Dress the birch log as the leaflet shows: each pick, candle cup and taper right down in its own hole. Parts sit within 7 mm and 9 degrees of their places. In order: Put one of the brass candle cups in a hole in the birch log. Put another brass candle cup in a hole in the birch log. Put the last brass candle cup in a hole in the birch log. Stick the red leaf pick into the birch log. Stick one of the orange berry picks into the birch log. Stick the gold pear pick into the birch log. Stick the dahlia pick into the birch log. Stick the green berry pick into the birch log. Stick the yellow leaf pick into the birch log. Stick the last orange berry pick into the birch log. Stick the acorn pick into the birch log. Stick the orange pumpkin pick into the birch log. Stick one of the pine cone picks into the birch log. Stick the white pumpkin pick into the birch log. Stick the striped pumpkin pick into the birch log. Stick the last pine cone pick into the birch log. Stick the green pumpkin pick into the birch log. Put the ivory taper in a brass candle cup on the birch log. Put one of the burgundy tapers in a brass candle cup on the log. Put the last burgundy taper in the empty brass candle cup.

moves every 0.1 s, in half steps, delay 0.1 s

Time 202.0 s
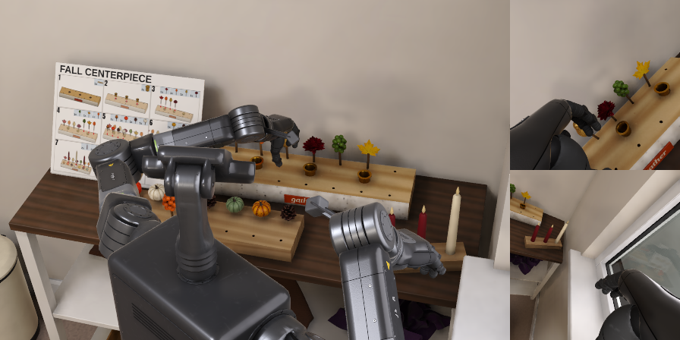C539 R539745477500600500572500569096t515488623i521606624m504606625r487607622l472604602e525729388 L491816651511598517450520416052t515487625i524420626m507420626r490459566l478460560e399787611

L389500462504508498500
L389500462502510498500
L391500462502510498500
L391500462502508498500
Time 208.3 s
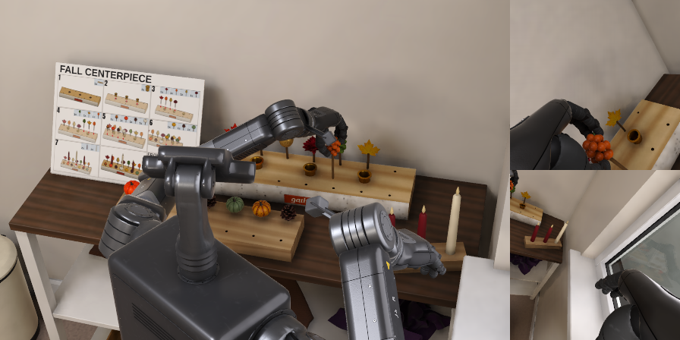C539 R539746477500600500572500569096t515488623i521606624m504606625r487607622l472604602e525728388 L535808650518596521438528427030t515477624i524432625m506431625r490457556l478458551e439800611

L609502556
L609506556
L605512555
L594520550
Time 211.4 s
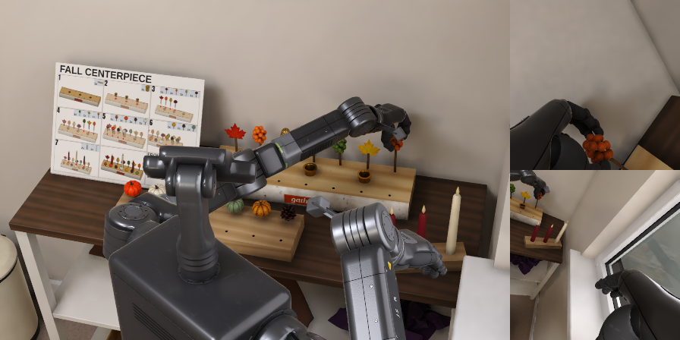C539 R539746477500600500572500569096t515488623i521606624m504606625r487607622l472604602e525728388 L567821665519596522438529427030t515477624i524432625m506431625r490457556l478458551e474788599

L498510502
L498512502
L498512502
L498512502
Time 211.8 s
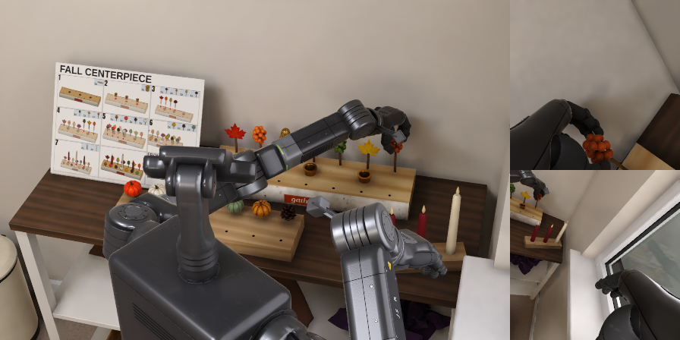C539 R539746477500600500572500569096t515488623i521606624m504606625r487607622l472604602e525728388 L567823665519596522438529427030t515477624i524432625m506431625r490457556l478458551e474789599

L500510502
L498510502
L498510500
L498510500
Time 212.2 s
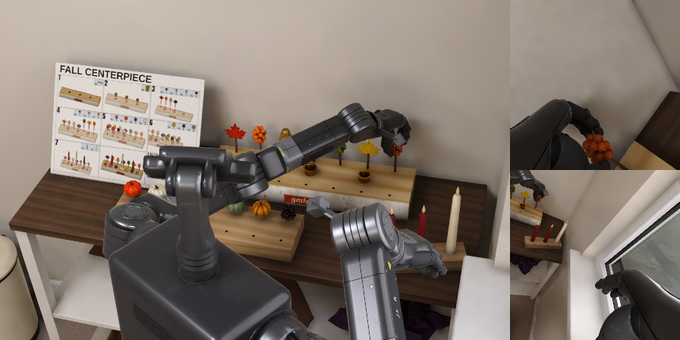C539 R540746477500600500572500569096t515488623i521606624m504606625r487607622l472604602e525728388 L567826665519596522438529427030t515477624i524432625m506431625r490457556l478458551e474789598

L498510500
L498510502
L498510500
hold
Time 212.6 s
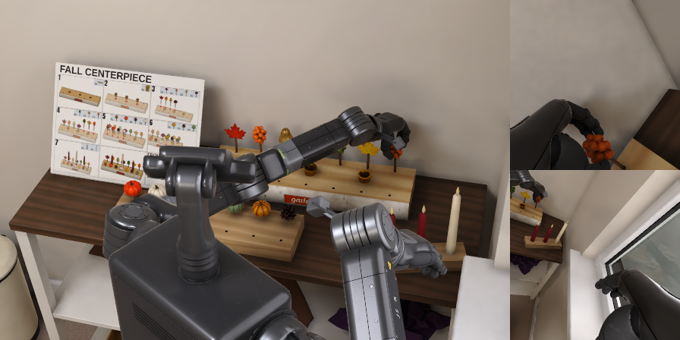C539 R539746477500600500572500569096t515488623i521606624m504606625r487607622l472604602e525728388 L567828665519596522438529427030t515477624i524432625m506431625r490457556l478458551e475790598

hold
hold
Lt500492499i499505499m500504499
Lt500499500i500501500m500501500
Lt500501500i500499500m500499500
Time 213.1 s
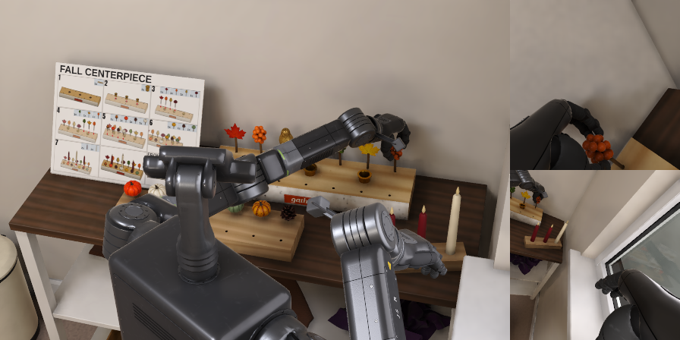C539 R539746477500600500572500569096t515488623i521606624m504606625r487607622l472604602e525728388 L567828665519596522438529427033t515479625i524431625m506430625r490457556l478458551e474790598

Lt500501500i500498500m500498500
Lt500502500i500497500m500498500
Lt500502500i500497500m500497500
Lt500507500i500492500m500493500r500501502l500501501
Lt500505500m500493500r500502506l500502505
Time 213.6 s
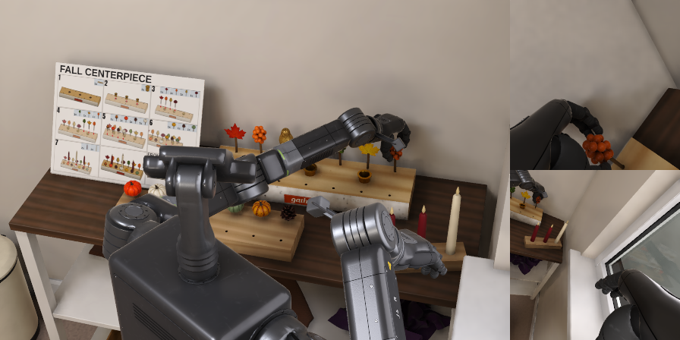C539 R540746477500600500572500569096t515488623i521606624m504606625r487607622l472604602e525728388 L567828665519596522438529427040t515481625i524427625m507426625r490457556l478459551e474790598

Lr500502504l500501504
Lr500503504l500501503
Lr500502504l500500502
hold
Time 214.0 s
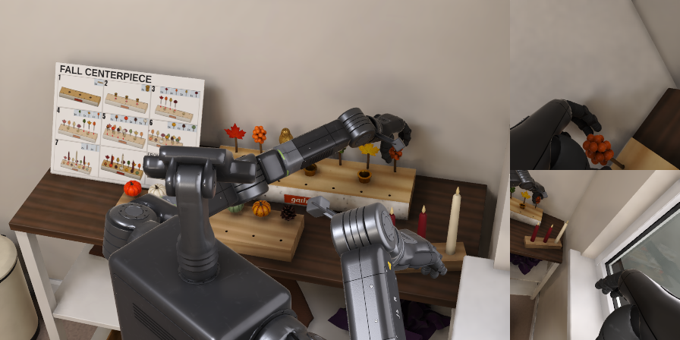C539 R539746477500600500572500569096t515488623i521606624m504606625r487607622l472604602e525728388 L567828665519596522438529427048t515485625i524422625m507421626r490460562l478460556e474790598

Ll501500502
Lr500500502
L498492502l500500502
L498480502r500499501l500500502
L498462502r500499501
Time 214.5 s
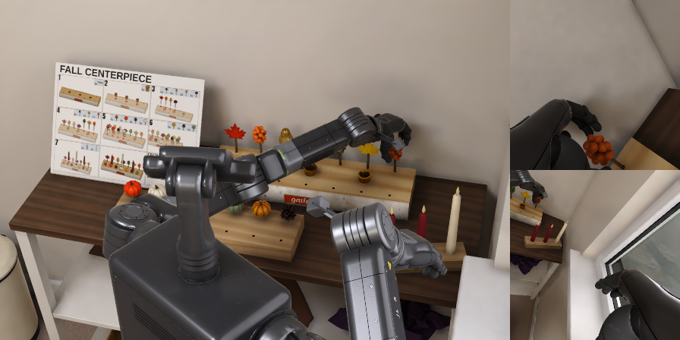C539 R540746477500600500572500569096t515488623i521606624m504606625r487607622l472604602e525728388 L567827666519596522438529427048t515485625i524422625m507421626r490460565l478460558e474790598

L496442500
L482432498500498500500
L449434492500496500500
L414450487498492500500
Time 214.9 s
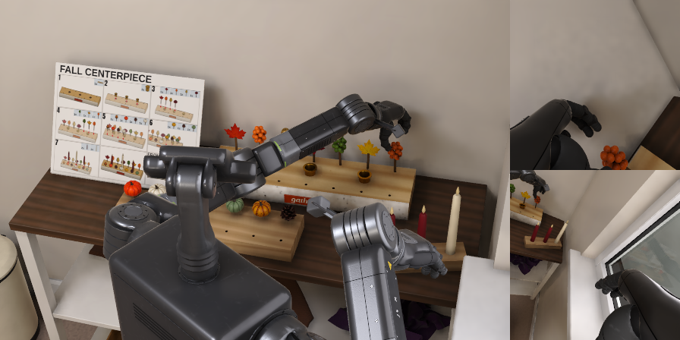C539 R540746477500600500572500569096t515488623i521606624m504606625r487607622l472604602e525728388 L564815665519596523439530426048t515485625i524422625m507421626r490460566l478460559e470789602

L388478484498490500500e383540547
L377500483498490500500
L373516482496490502500
L375518482496488502500
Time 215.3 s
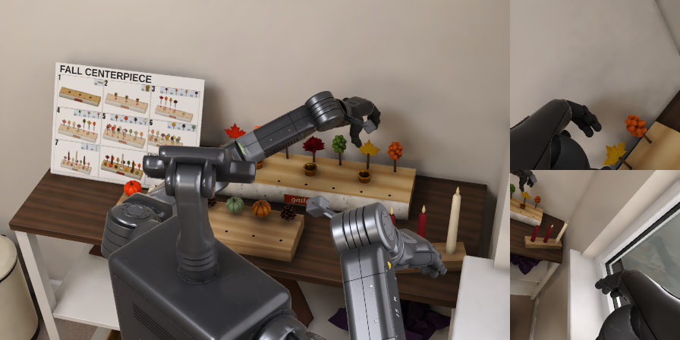C539 R539746477500600500572500569096t515488623i521606624m504606625r487607622l472604602e525728388 L539814662517596523445529422048t515485625i524422625m507421625r490460566l478460559e447797610

L375518482496488502500
L377518481498488502500
L377518481496488502500
L375518482496488502500e381500495
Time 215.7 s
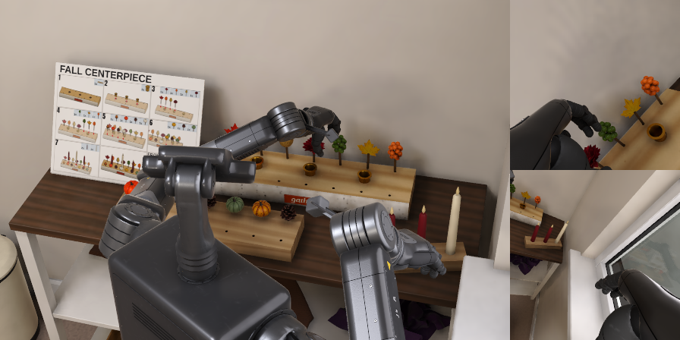C539 R539746477500600500572500569096t515488623i521606624m504606625r487607622l472604602e525728388 L518816659515596524451528418048t515485625i524422625m507421625r490460566l478460559e425801611

L375518482496488502500e380488491
L375518482498488502500
L377518481498488500500
L377518481498488500500
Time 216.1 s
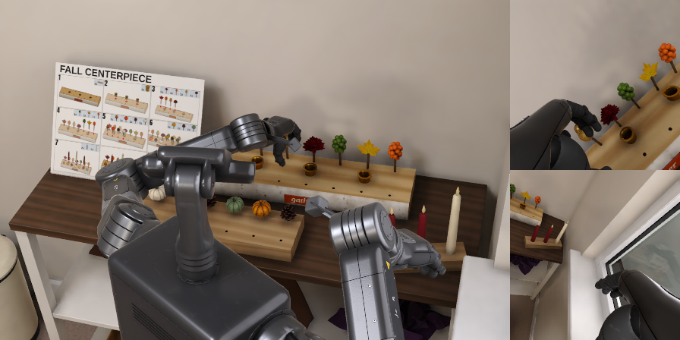C539 R539745477500600500572500569096t515488623i521606624m504606625r487607622l472604602e525729388 L491820655512596524458527413048t515485625i524422625m507421625r490460566l478460559e402798609

L377518483496488500500
L375518482496488502500
L377516483496488502500
L379516481498490502500
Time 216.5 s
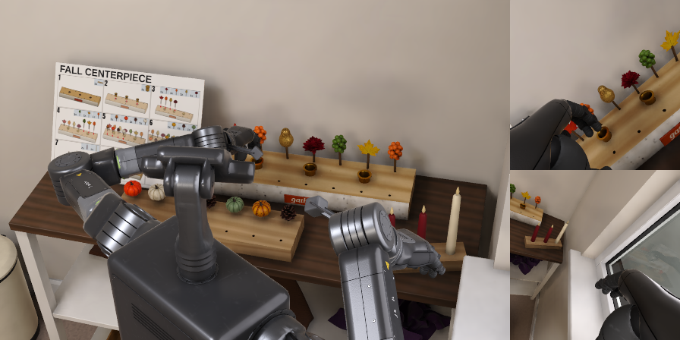C539 R539745477500600500572500569096t515488623i521606624m504606625r487607622l472604602e525729388 L470823653510597524464526410048t515485625i524422625m507421625r490460566l478460559e379783602

L381516481498490502500
L383518481498490502500e456338449
L385520483496488502500e468366445
L394526486498488500500e481406452
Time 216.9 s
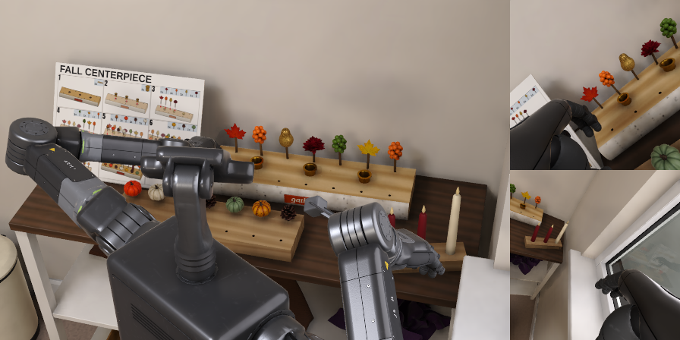C539 R539745477500600500572500569096t515488623i521606624m504606625r487607622l472604602e525728388 L445827649508597524471525408048t515485625i524422625m507421625r490460566l478460559e368753592

L414534487498490500500
L439540493
L467536496
L486528500498498502500
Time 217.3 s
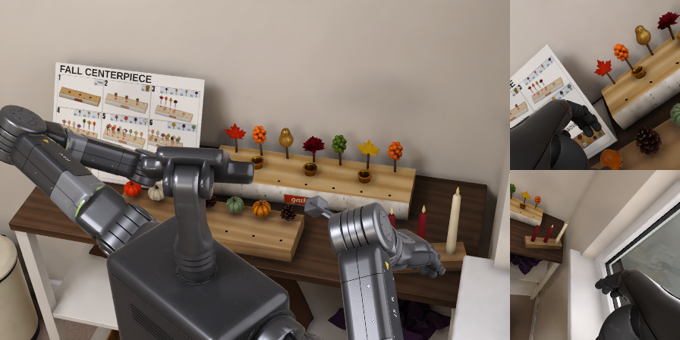C539 R539745477500600500572500569096t515488623i521606624m504606625r487607622l472604602e525728388 L434834648507597523474525407048t515485625i524422625m507421625r490460566l478460559e366746588

hold
L502504500
hold
hold
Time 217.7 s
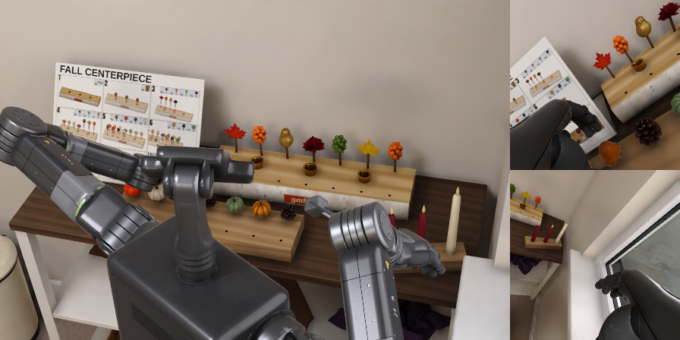C539 R539745477500600500572500569096t515488623i521606624m504606625r487607622l472604602e525728388 L433836648506597523474524406048t515485625i524422625m507421625r490460566l478460559e366747588

hold
hold
L504500502
L506500501
hold
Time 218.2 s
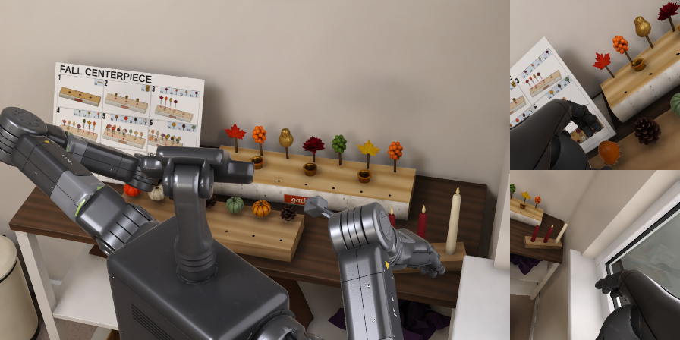C539 R539745477500600500572500569096t515488623i521606624m504606625r487607622l472604602e525728388 L433836648506597523474524406048t515485625i524422625m507421625r490460566l478460559e366748589

L504498502
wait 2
L504512502502500500500t500498500i500501500m500502500
L504526504t500495500i500505500m500505500
L504534504t500495500m500505500
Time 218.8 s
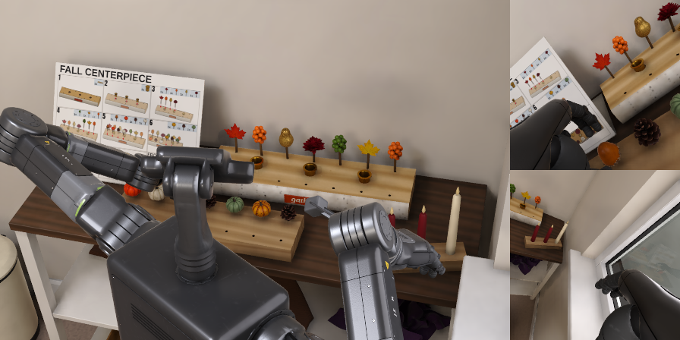C539 R539745477500600500572500569096t515488623i521606624m504606625r487607622l472604602e525728388 L434837648506597523475524406047t515484625i524422625m507422625r490460566l478460559e366750590

L502530504t500495500i500505500m500505500
L502522502t500495500i500505500m500505500
L502514500t500496500i500505500m500505500
L502508500t500496500i500505500m500505500
